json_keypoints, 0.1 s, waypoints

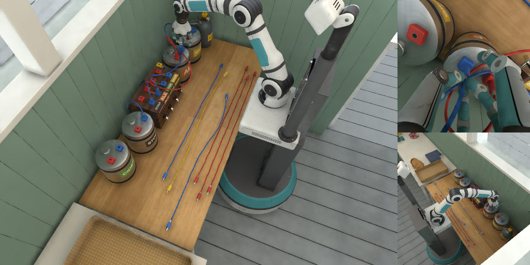R 659 -206 257, 9 -3 -100, 33 94 0, 4, tips 0 -11 146, 46 -15 153, 7 8 147, -6 7 147, -29 -10 153. Base. Camera 66 958 1395, 20 -47 -86, -92 -38 0
{"arm": {"points": [647.8, -202.1, 376.4, 654.5, -217.4, 257.0, 662.7, -194.5, 257.0], "thumb": [0.0, -10.8, 145.7], "index": [46.3, -15.1, 153.1], "middle": [6.6, 7.8, 146.6], "ring": [-5.9, 7.4, 146.8], "little": [-29.4, -9.7, 152.6]}, "base": [0.0, 0.0, 0.000]}

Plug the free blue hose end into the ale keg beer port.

{"arm": {"points": [646.3, -201.2, 362.8, 653.9, -215.1, 243.4, 660.6, -196.2, 243.3], "thumb": [0.0, -7.3, 143.1], "index": [34.6, -11.5, 152.9], "middle": [0.6, 2.5, 141.0], "ring": [-1.7, 4.7, 144.2], "little": [-17.6, -5.6, 149.7]}, "base": [-0.1, -0.3, 0.000]}
